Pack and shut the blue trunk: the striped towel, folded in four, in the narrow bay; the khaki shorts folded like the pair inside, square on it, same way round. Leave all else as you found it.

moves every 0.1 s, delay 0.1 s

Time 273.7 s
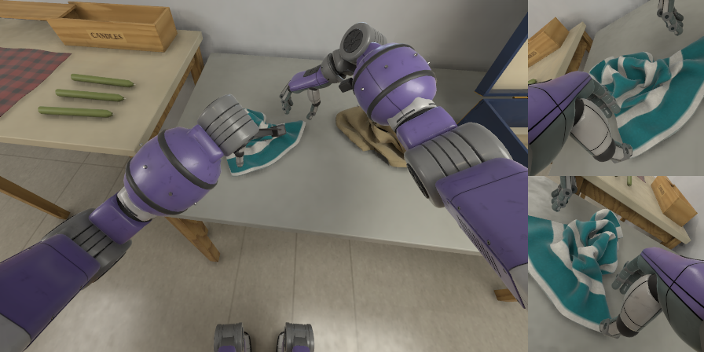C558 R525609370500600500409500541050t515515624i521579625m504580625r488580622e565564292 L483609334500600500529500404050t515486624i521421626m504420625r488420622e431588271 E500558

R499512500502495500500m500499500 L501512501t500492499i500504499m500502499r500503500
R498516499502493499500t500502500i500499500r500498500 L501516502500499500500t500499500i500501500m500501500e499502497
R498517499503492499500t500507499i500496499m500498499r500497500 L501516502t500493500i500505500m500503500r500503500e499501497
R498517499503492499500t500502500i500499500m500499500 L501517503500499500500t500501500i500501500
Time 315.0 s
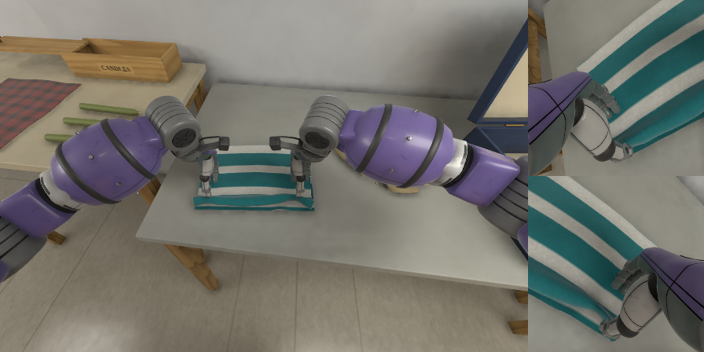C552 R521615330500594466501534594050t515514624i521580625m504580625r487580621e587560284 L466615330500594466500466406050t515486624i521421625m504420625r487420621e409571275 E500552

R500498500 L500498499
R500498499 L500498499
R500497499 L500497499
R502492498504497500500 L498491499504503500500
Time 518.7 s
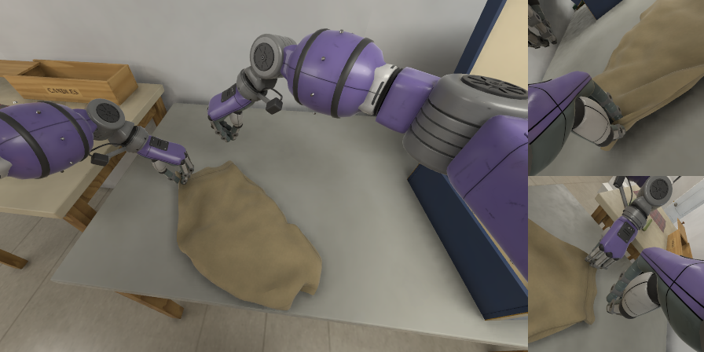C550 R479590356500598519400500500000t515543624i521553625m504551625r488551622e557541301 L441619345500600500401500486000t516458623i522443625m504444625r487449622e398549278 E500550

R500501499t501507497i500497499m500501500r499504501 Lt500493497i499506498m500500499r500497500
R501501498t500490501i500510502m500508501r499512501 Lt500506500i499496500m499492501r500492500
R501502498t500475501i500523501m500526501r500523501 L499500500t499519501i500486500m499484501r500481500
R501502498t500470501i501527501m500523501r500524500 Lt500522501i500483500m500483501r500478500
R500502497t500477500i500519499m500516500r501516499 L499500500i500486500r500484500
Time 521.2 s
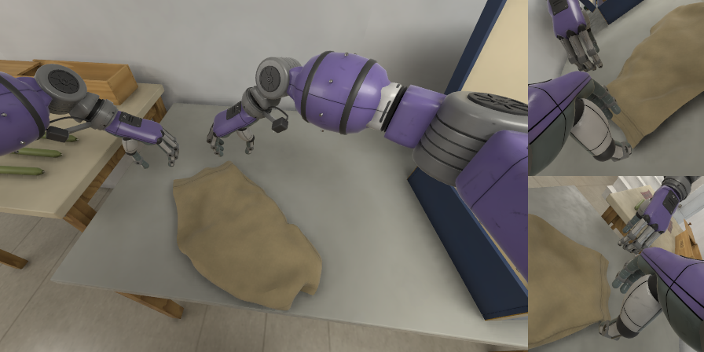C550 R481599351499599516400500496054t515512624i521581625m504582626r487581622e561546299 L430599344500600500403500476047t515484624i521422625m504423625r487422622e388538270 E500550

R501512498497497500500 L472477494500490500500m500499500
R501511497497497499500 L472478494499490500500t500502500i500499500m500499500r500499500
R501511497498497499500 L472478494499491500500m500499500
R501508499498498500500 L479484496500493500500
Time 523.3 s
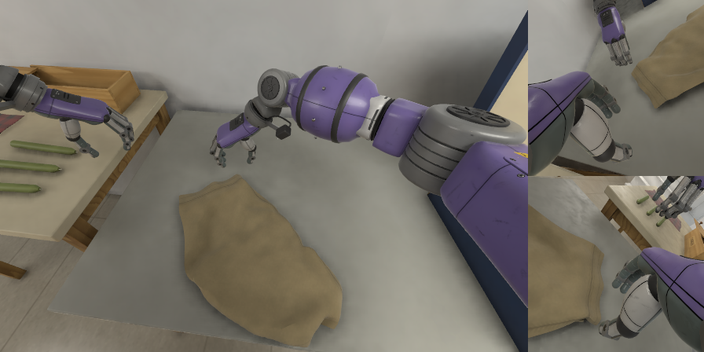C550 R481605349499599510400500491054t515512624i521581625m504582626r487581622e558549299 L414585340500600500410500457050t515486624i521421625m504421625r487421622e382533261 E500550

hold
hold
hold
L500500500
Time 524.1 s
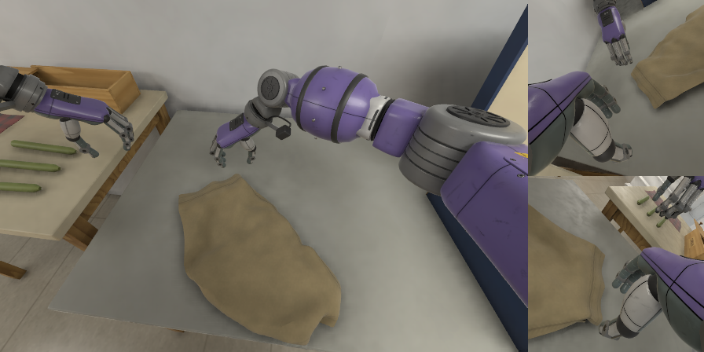C550 R482605349499599510400500491054t515512624i521581625m504582626r487581622e557549299 L414585340500600500410500457050t515486624i521421625m504421625r487421622e382533260 E500550

R498520504500498500500
R499519504500498500500t500501500
R498519504500498500500
R499519504501498500500
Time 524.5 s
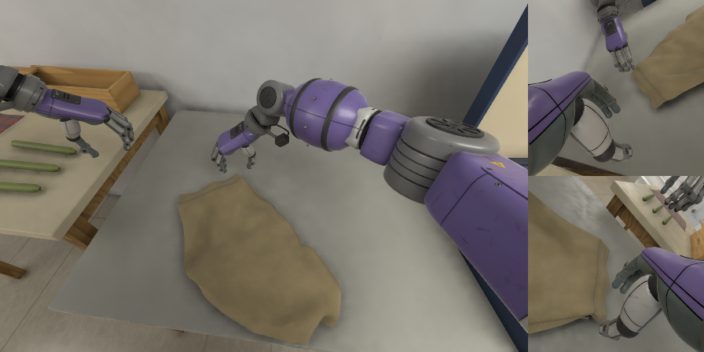C550 R481613350499600510401500488053t515513624i521581625m504581626r487581622e554553298 L414585340500600500410500457050t515486624i521421625m504421625r487421622e382533260 E500550

R499515502
R500511501
R500509500
R500508500
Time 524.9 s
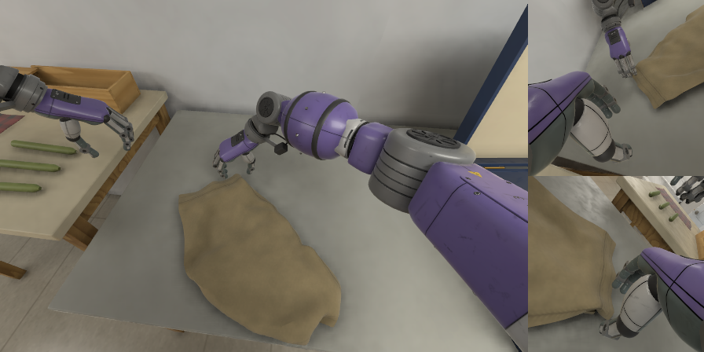C550 R481620351498599510401500486053t515513624i521580625m504581626r487581622e549557297 L414585340500600500410500457050t515486624i521421625m504421625r487421622e382533260 E500550

R500509500
R500509500
R500509500
R500508500
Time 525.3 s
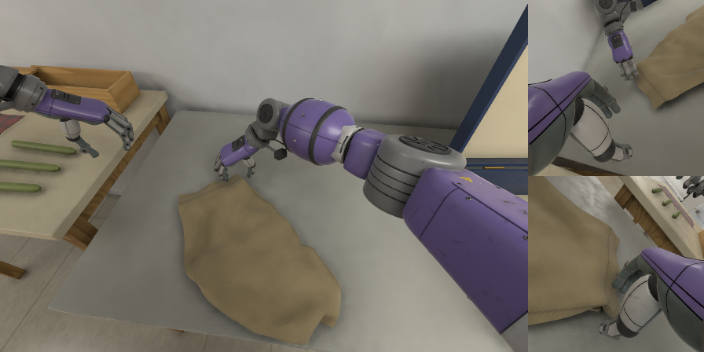C550 R481623351498599511401500486053t515513624i521580625m504581626r487581622e548558297 L414585340500600500410500457050t515486624i521421625m504421625r487421622e382533260 E500550

R500505500
hold
hold
Rt500502500i500498500m500498500r500498500
Rt500505500r500493500
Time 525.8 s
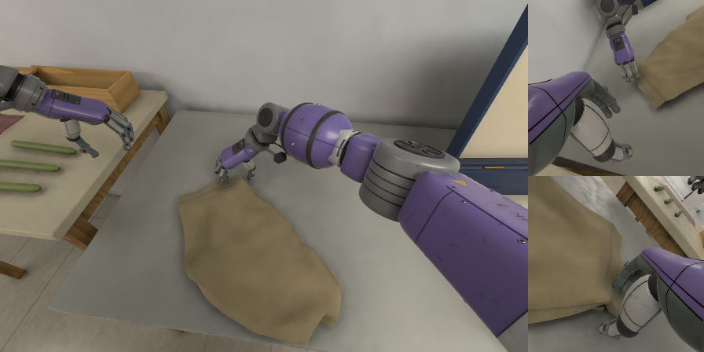C550 R481626351498599511401500486052t515513624i521580625m504580626r487581622e547560296 L414585340500600500410500457050t515486624i521421625m504421625r487421622e382533260 E500550

Rt500502500r500498500
Rt500504500i500497500m500498500r500495500
Rt500501500m500497500r501500500
Rt500504500r500495500
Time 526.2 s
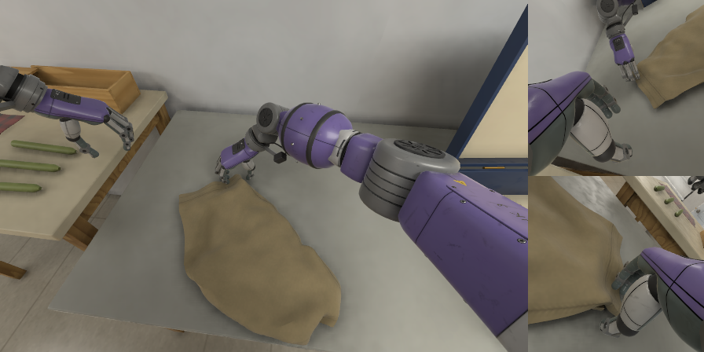C550 R481626351498599511401500486045t515517624i521577626m504578626r487576622e547560296 L414585340500600500410500457050t515486624i521421625m504421625r487421622e382533260 E500550

Rt500501500i500498500m500497500r500499500
Rt500503500i500497500r500495500
Rt500508499i500494499m500497499r500496500
Rt499500500i500499500m500499500r500499500
Rt500504499i500497499m500497499r500497500
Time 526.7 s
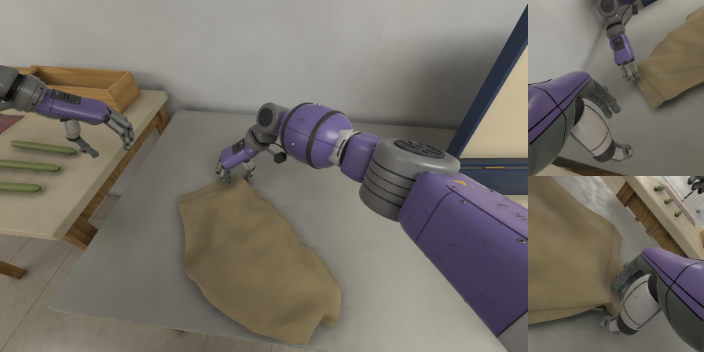C550 R481626351498599511401500486036t515523624i521573625m504574625r487571622e547560296 L414585340500600500410500457050t515486624i521421625m504421625r487421622e382533260 E500550

Rt500498500i500499500m500499500r500502500
Rt500501500i500498500m500497500r500499500
Rt500501500i500500501m500499500r500498500
Rt501507499i500497500m500498500r500496500
Rt500501500i500499500m500499500r500499500
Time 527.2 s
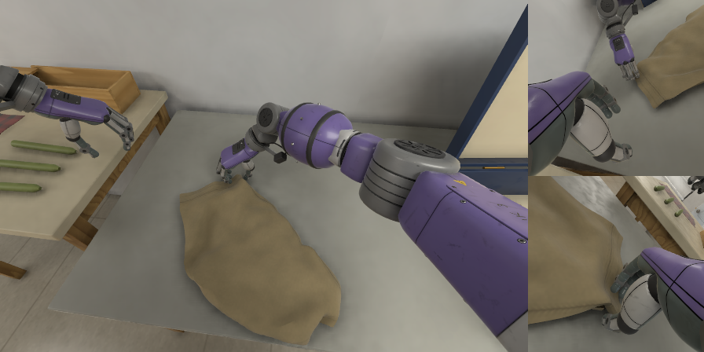C550 R481626351498599511401500486033t515523624i521572625m504571625r487570622e547560296 L414585340500600500410500457050t515486624i521421625m504421625r487421622e382533260 E500550

Rt500504499i500497499m500498499r500497500
Rt499499501i500498500m500498500r500501500
Rt500502500m500499500r500497500
Rt501506499i500496499m500499500
Rt501513497i500492498m500496499r500496500
Rt501512497
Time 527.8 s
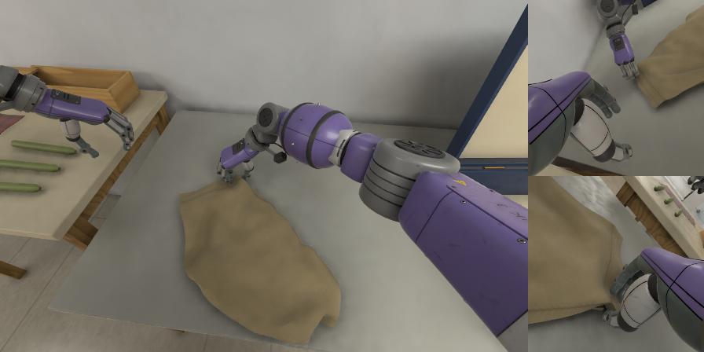C550 R481626351498599511401500486020t516532623i521566624m504568625r487565622e547560296 L414585340500600500410500457050t515486624i521421625m504421625r487421622e382533260 E500550

hold
Rt500505499i500496500m500497500r500498500
hold
Rm500497500r500498500
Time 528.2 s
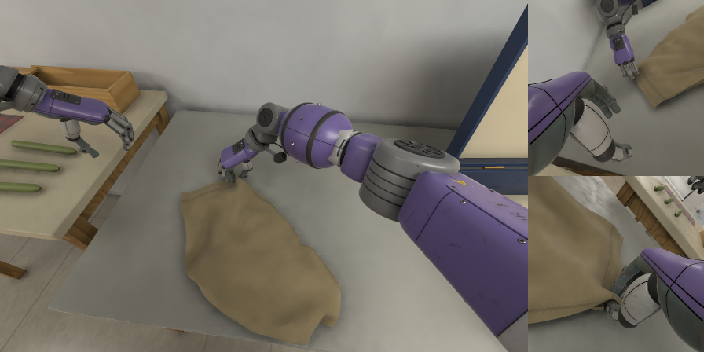C550 R481626351498599511401500486008t516540621i521561624m504564624r487563622e547560296 L414585340500600500410500457050t515486624i521421625m504421625r487421622e382533260 E500550

Rt500503500i500497500m500497500r500497500
Ri500497499r500497500
Rt500503499i500496499m500497499r500497500
Rt500504499i500496499r500497500
Rm500497500
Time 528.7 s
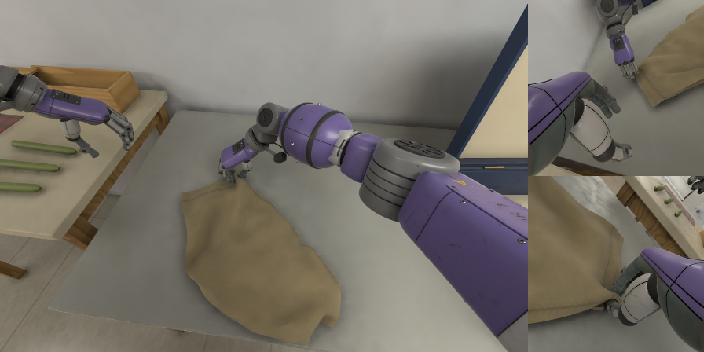C550 R481626351498599511401500486003t516542621i521559624m504561624r487560622e547560296 L414585340500600500410500457050t515486624i521421625m504421625r487421622e382533260 E500550

Rm500498500
Rt500504499i499496499m500498500r500499500
Rt500505498i499495499m500497499r500499500
hold
Rr500499500
Rr500499500
Rt501506498
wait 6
R498495500
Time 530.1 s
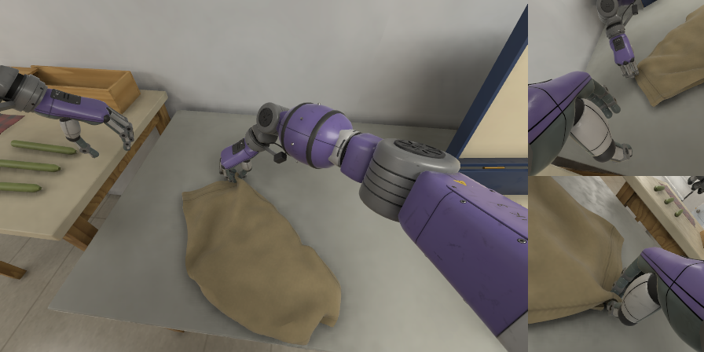C550 R481626351498599511401500486002t516541622i520558624m504559624r487556622e547560296 L414585340500600500410500457050t515486624i521421625m504421625r487421622e382533260 E500550

R496490499
R495488498
R495488498
R494488498e500492504
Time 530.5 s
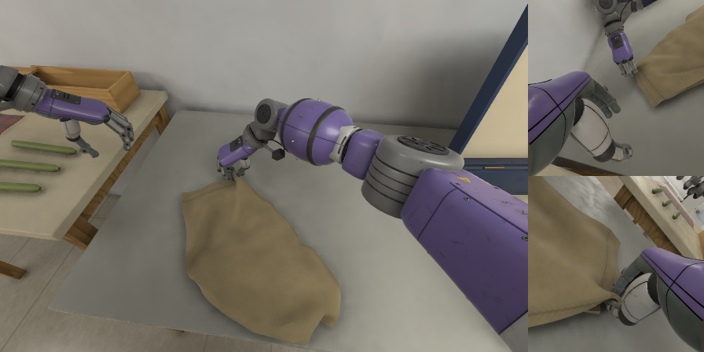C550 R479622351498599511401500486002t516541622i520558624m504559624r487556622e548558297 L414585340500600500410500457050t515486624i521421625m504421625r487421622e382533260 E500550

R495489498e501491504
R495488499
R495488499
R495489498
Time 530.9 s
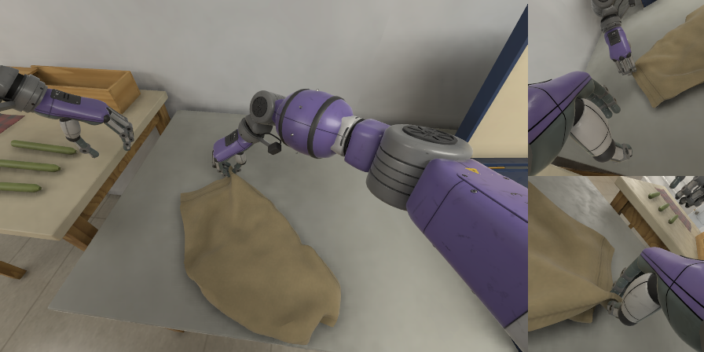C550 R477616350498599511401500486002t516542622i520558624m504559624r487556622e549554298 L414585340500600500410500457050t515486624i521421625m504421625r487421622e382533260 E500550

R495489498
R494488498
R492488498
R492488497i500495498
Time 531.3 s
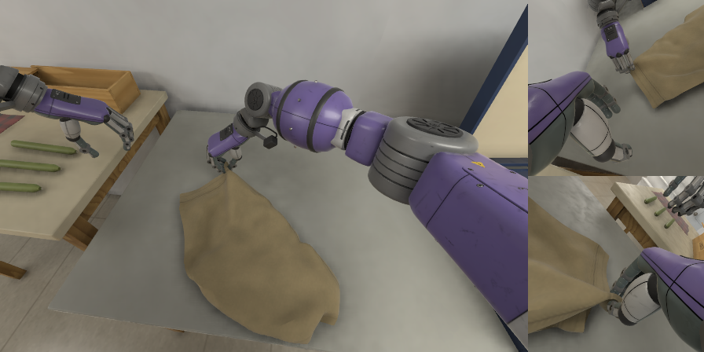C550 R475612350498599511401500486001t516542622i520558624m504559624r487556622e549552299 L414585340500600500410500457050t515486624i521421625m504421625r487421622e382533260 E500550

R492489497
R492489497
R491489497499500500500
R491488497
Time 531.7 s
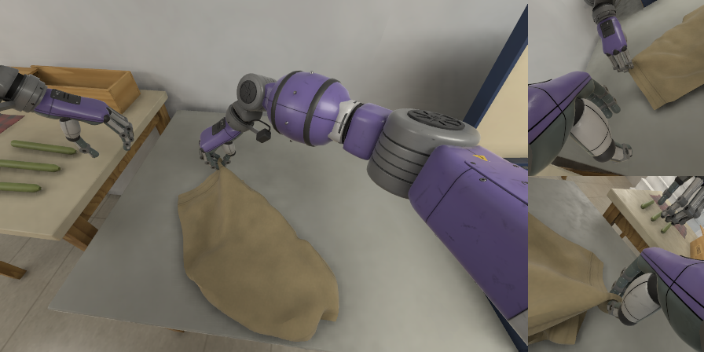C550 R471607348499599511401500486001t516542622i521558624m504559624r487556622e548550299 L414585340500600500410500457050t515486624i521421625m504421625r487421622e382533260 E500550

R492488497
R492488497
R492489497
R492489497
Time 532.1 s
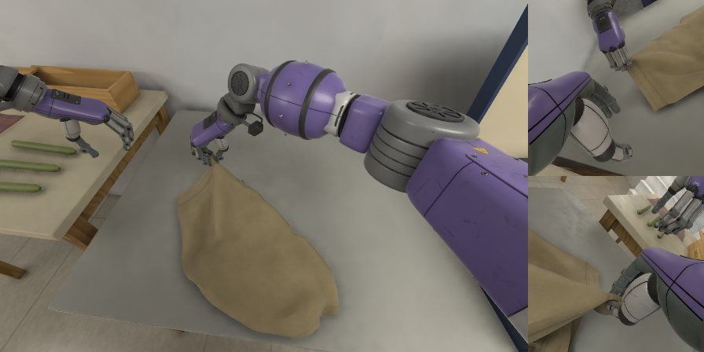C550 R467602347499599510401500486001t516542622i521558624m504559624r487556622e546548300 L414585340500600500410500457050t515486624i521421625m504421625r487421622e382533260 E500550

R492488497
R492488497
R493490498e496491501
R495494499
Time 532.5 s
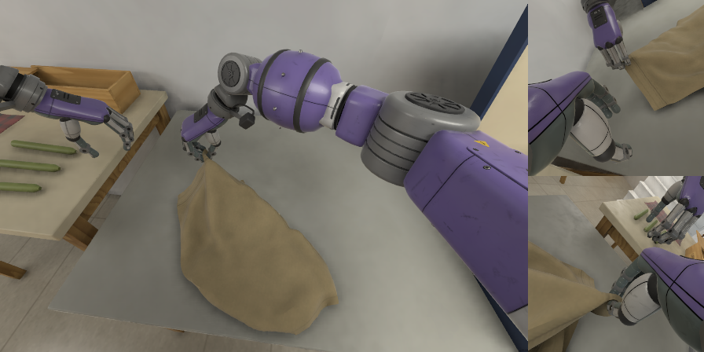C550 R463596345499599510401500486001t516542622i521558624m504558624r487556622e544544300 L414585340500600500410500457050t515486624i521421625m504421625r487421622e382533260 E500550

R498497500
hold
hold
hold
hold
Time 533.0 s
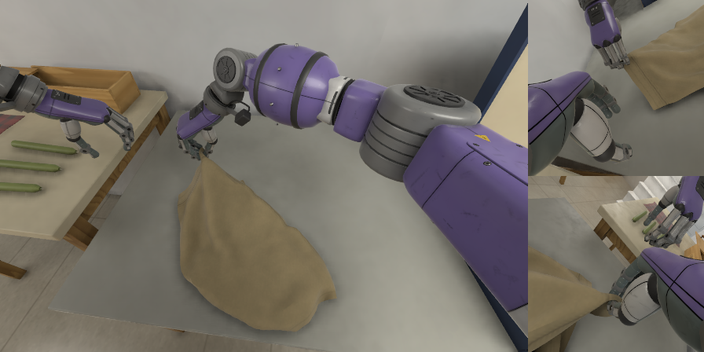C550 R463595345498599510401500486001t516542622i521558624m504558624r487556622e543543301 L414586340500600500410500457050t515486624i521421625m504421625r487421622e382533260 E500550

hold
R504504499500499500500
R509508499499499500500
R511510500499499500500
R511509500499498500500
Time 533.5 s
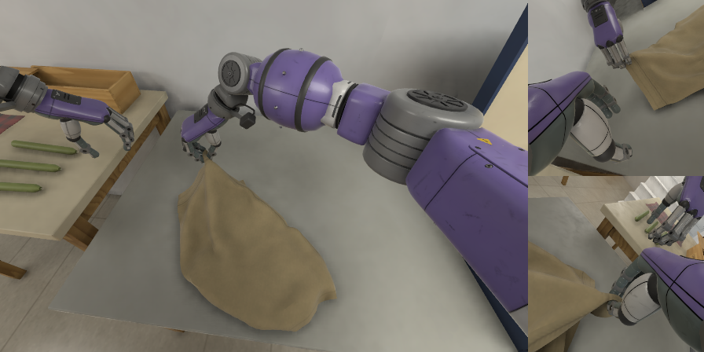C550 R465598345498600509401500485001t516542622i521558624m504558624r487556622e545545300 L414585340500600500410500457050t515486624i521421625m504421625r487421622e382533260 E500550

R510509499499498499500
R510509500499499499500
R510509500499499500500
R511509500498498500500
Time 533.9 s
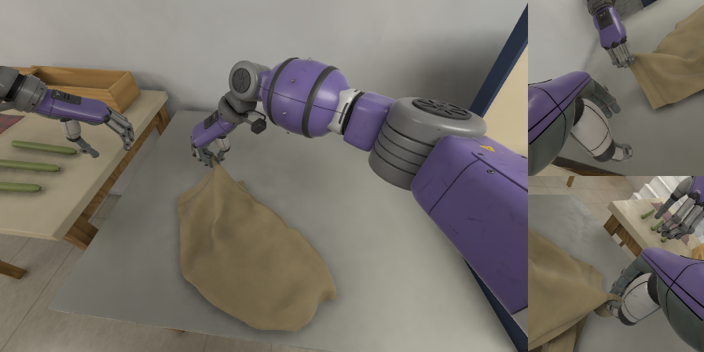C550 R470602345499600508402500483001t516542622i521558624m504558624r487556622e548547300 L414585340500600500410500457050t515486624i521421625m504421625r487421622e382533260 E500550

R511510500
R510510500499499500500
R510509499499498500500
R510509499
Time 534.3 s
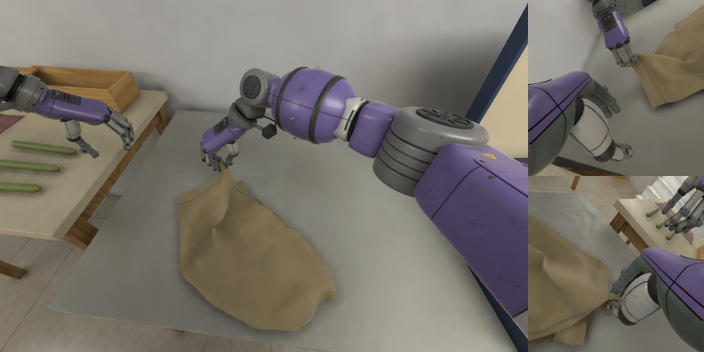C550 R475607345499600506402500480001t516542622i521558624m504558624r487556622e550550299 L414586340500600500410500457050t515486624i521421625m504421625r487421622e382533260 E500550

R509511500499499499500
R508513500
R507513500
R508513500
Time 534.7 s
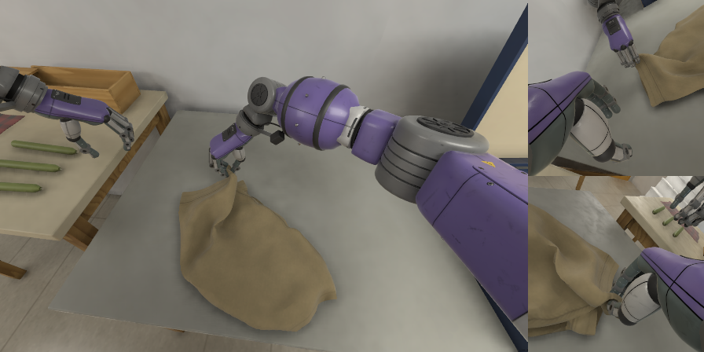C550 R478612345499600505402500479001t516542622i521558624m504558624r487556622e552553298 L414586340500600500410500457050t515486624i521421625m504421625r487421622e382533260 E500550

R508514500
R507514500e504504499
R507513500
R507512501
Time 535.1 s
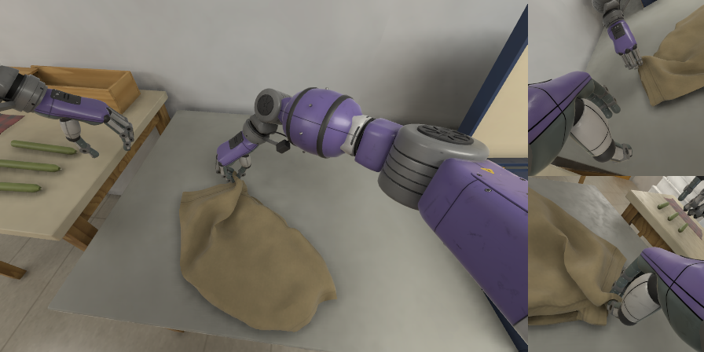C550 R481617344499600505402500479001t516542622i521558624m504558624r487556622e553555298 L414585340500600500410500457050t515486624i521421625m504421625r487421622e382533260 E500550

R507513500
R507513500
R505508500
hold
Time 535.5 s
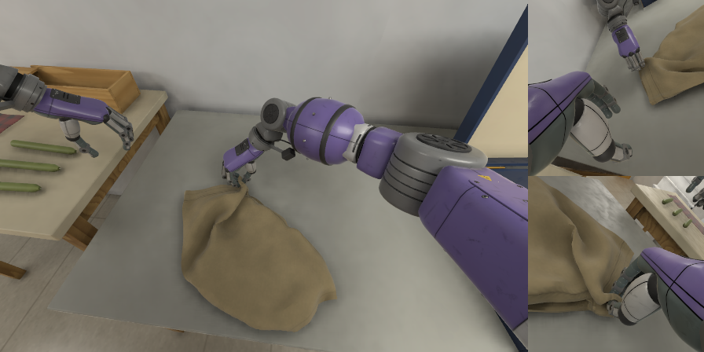C550 R484622345499600505402500479001t516542622i521558624m504558624r487556622e554558296 L414585340500600500410500457050t515486624i521421625m504421625r487421622e382533260 E500550

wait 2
Rt499496501i500503500m500506501r500507501
Rt499478503i500518502m500519502r500517501
Rt499466503i500524502m500524502r500528500
Rt499470502i500524501r500522499
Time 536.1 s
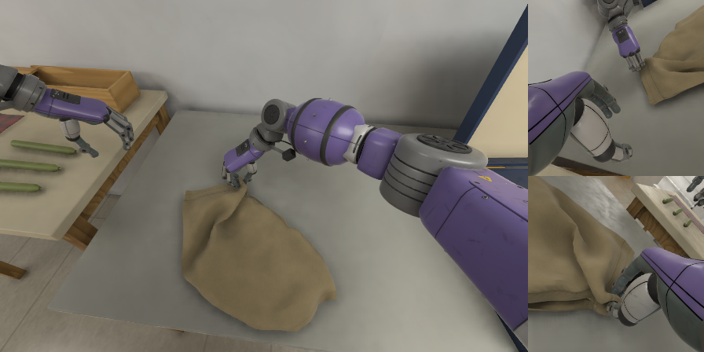C550 R484622344499600505402500479012t516537623i521562625m504565625r487563623e554558296 L414585340500600500410500457050t515486624i521421625m504421625r487421622e382533260 E500550

Ri500515499m500513499
Rr500507499
hold
Rm500501500
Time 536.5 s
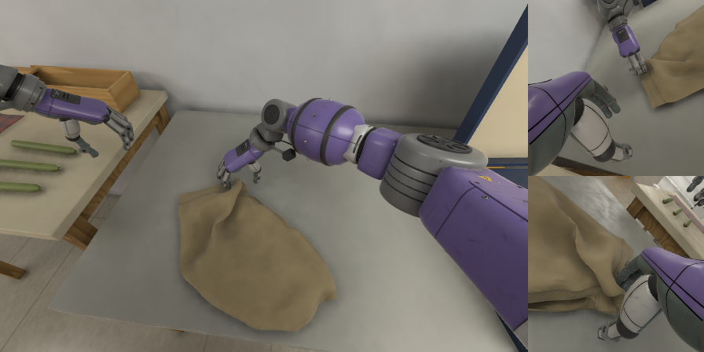C550 R484622344499600505402500479064t515507625i521586625m504586625r487585622e554558296 L414585340500600500410500457050t515486624i521421625m504421625r487421622e382533260 E500550

hold
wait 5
R501501500
hold
hold
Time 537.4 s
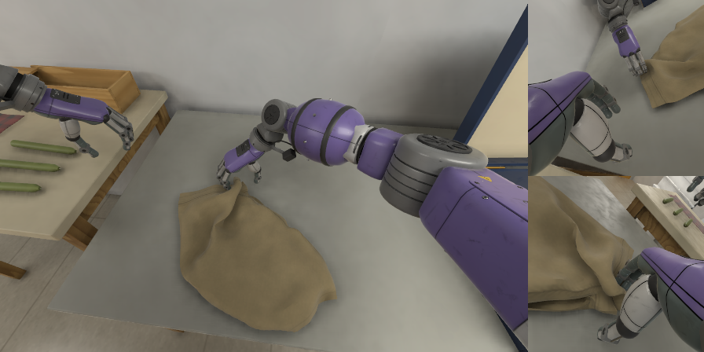C550 R485622344499600505402500479066t514506625i521587625m504587625r487588622e554558296 L414585340500600500410500457050t515486624i521421625m504421625r487421622e382533260 E500550

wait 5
R500501500
hold
hold
R501500500
hold
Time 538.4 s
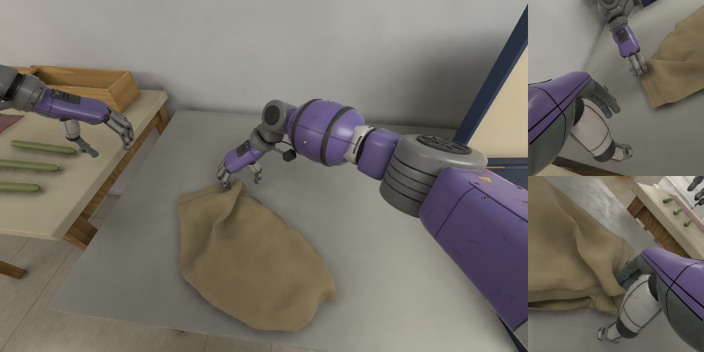C550 R485623344499600505402500479066t514506625i521587625m504587625r487588622e554558296 L414585340500600500410500457050t515486624i521421625m504421625r487421622e382533260 E500550

hold
hold
R498500500500501503500i500498500r500496500
R497501500499501505500t501504500i500496500m500498500r500494500
R496501499499501505500t501501500i500497500r500498500
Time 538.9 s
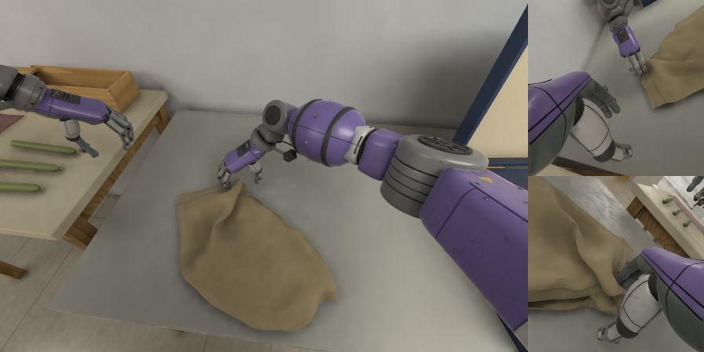C550 R485623344498600505402499479066t514506625i521587625m504587625r487587622e555558296 L414585340500600500410500457050t515486624i521421625m504421625r487421622e382533260 E500550

R496500499499501505500t500503500i500496500m500495500r500497500
R496501500499502505500t500503500m500495500
R497502500499502505500r500498500
R498503499t500499500m500499500r500498500
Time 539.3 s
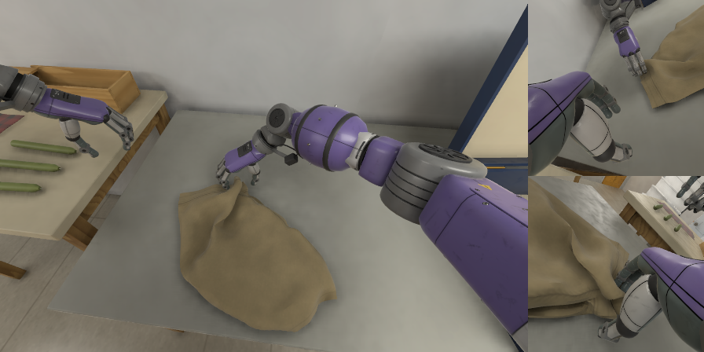C550 R482623344489599503402490482057t515510625i521582625m504582625r487582622e555562295 L414585340500600500410500457050t515486624i521421625m504421625r487421622e382533260 E500550

R499504500500500501500t500504500i500496500m500499500r500494500
R499505500t500501500i501500500r500501500
R500506500t500503500i500498501m500498500r500497500
R500506500t500500499i500502500m500501500r500503500
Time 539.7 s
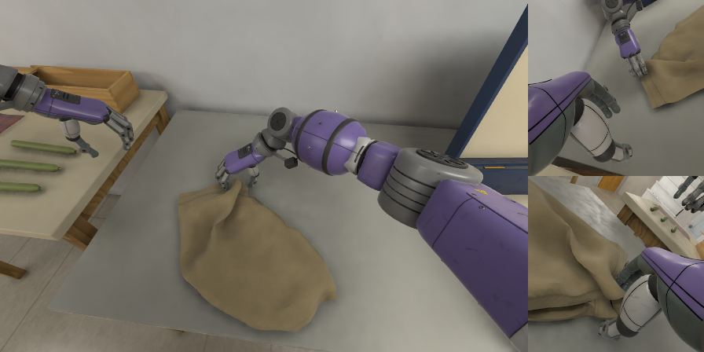C550 R482625344487599503402488482053t515512625i521580625m504581625r487580622e555563294 L414585340500600500410500457050t515486624i521421625m504421625r487421622e382533260 E500550

R500505500i500501500m500501500
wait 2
Rt500500501
Rt500501501r500497500
Rt500506500i500497500m500498500r500494500
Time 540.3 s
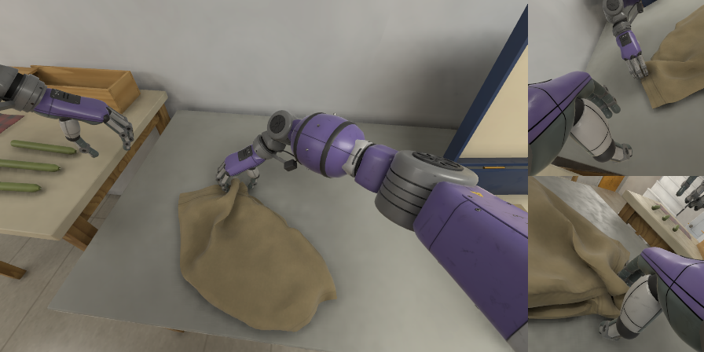C550 R482626344487599503402488482054t515513624i521581625m504581625r487581622e554563294 L414585340500600500410500457050t515486624i521421625m504421625r487421622e382533260 E500550

Rt500511499i500494500m500497500r500495500
Rt501516498i500491499m500496499
Rt501516498i500491499m500495499r500497500
Rt501509498m500495499r500496500
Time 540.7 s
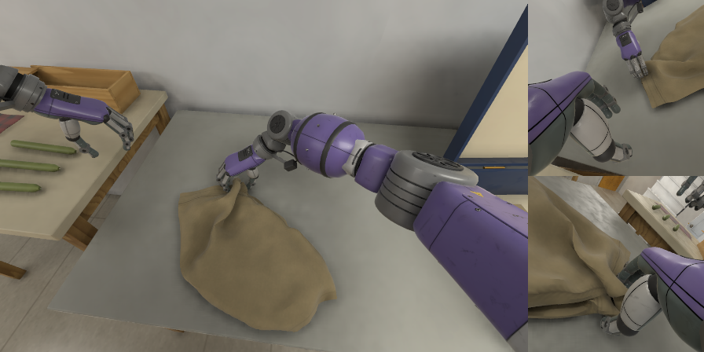C550 R482626344488599503402488482041t515522624i521576625m504579625r487576622e554563294 L414585340500600500410500457050t515486624i521421625m504421625r487421622e382533260 E500550

Rt500502500m500496500r500494500
Ri500498500m500497500
Rt499495501i500500501m500499500r500499500
Rt499494502i500501501m500499501r500502500
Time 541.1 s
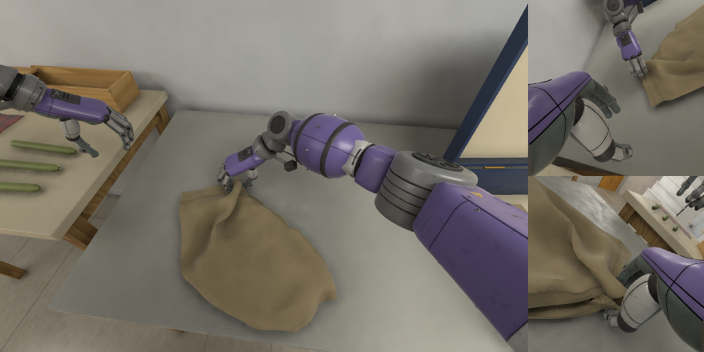C550 R482626344487599503402488482029t516529623i521571625m504573624r487570622e554564294 L414585340500600500410500457050t515486624i521421625m504421625r487421622e382533260 E500550

Rt499493502m500500501r500503500
Rt500497501i500499500m500498501r500501500
Rt500503500i500497500m500499500r500495500
Rt500509498i500494499m500498499r500494500
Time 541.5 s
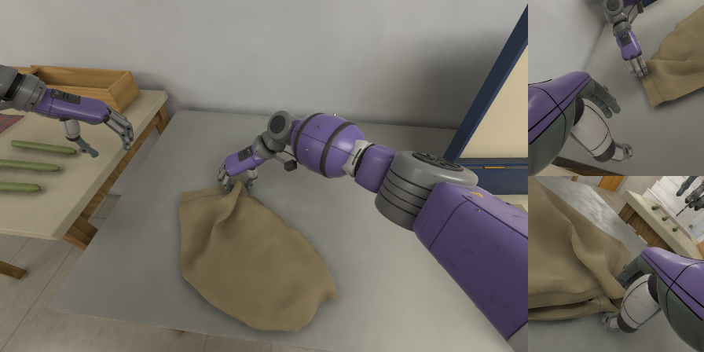C550 R482626344487599503402488482033t515524624i521572625m504572625r487572622e554563294 L414585340500600500410500457050t515486624i521421625m504421625r487421622e382533260 E500550

Rt501515497i500491498m500497499
Rt501516496i500490498m500496499r500497500
Ri500492498m500496499r500498500
Rt500508498i500493499m500496500r500497500
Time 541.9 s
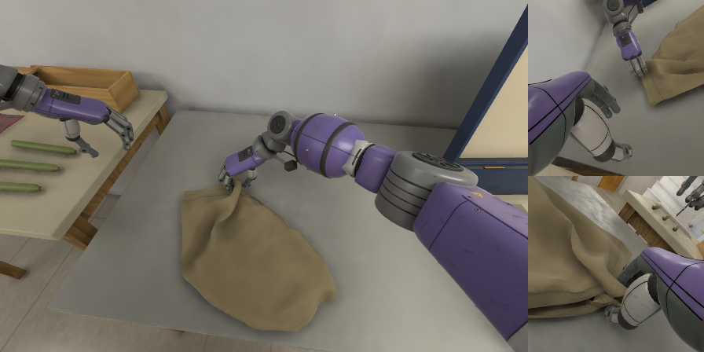C550 R482626344487599503402488482016t516536622i521565624m504569624r487567622e554563294 L414585340500600500410500457050t515486624i521421625m504421625r487421622e382533260 E500550

Rm500497500r500497500
Rt500504499i500494499m500497500r500497500
Rt500505498i500494498m500497499r500497500
Ri500493498m500497499r500497500
Rt501506498
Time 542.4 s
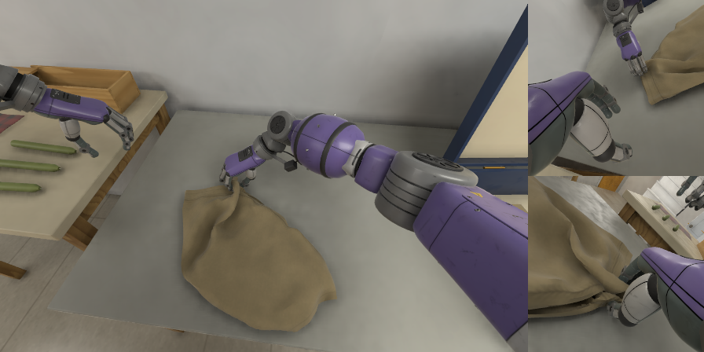C550 R482626344487599503402488482006t516542621i521561624m504564624r487562622e554564294 L414585340500600500410500457050t515486624i521421625m504421625r487421622e382533260 E500550

hold
Rm500499500r500499500
hold
Ri499493498
Rm500498500
hold
Rr500499500
Rt501507498i500492498
hold
Rr500499500
Rm500498500
Rr500499500
